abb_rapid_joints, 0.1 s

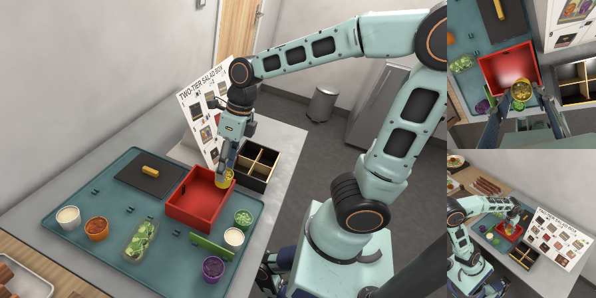R joints -16 -2 -26 125 8 58 -14, 358 -23 144, 0 14 -99, -2 -99 -14, 53. Torso joints 302. Base. Camera 207 493 663, 24 -73 -64, -91 -40 12
MoveAbsJ [-15.7,-1.7,-25.9,125.3,8.3,58.0,-13.7], vmax, fine, tool0;
g_MoveTo 52.6;
Set_torso [302.0];
Set_base [0.0,0.0,0.0];

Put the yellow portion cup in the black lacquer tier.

MoveAbsJ [-10.0,0.7,-31.0,123.7,9.0,58.8,-24.9], vmax, fine, tool0;
g_MoveTo 43.0;
